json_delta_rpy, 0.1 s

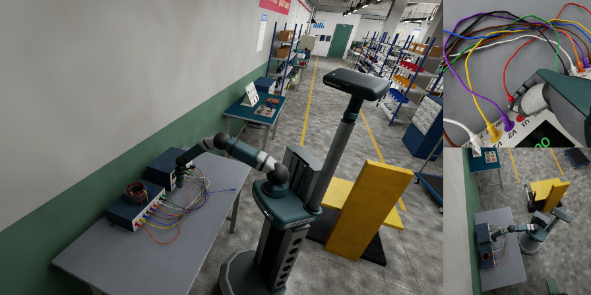R 471 -480 56, -15 -64 -76, 36 68 -64, 0, tips 16 37 124, 16 59 125, 7 45 63. Base. Camera 698 741 1108, -33 -79 -51, -94 34 8

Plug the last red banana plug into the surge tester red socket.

{"arm": {"grip": 0.01}}
